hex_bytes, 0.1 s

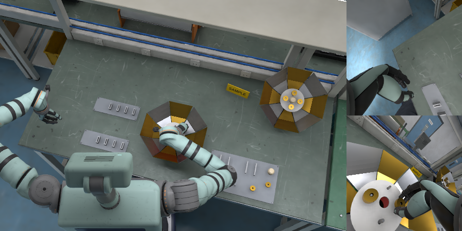R 11 1606 632, -2 100 0, 66 1 75, 18, tips 13 23 105, 20 54 105, 5 54 105. L -544 1501 662, 59 80 -1, 80 -59 15, 16, tips 13 -25 105, 20 -54 105, 6 -54 106. Base. Camera 1718, -1 91 41, 100 1 0

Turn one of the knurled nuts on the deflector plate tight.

8177FF7F97F1810905F618008008008008008008008008008037FC7FF800800800CAC800800800800800800800800800800800800
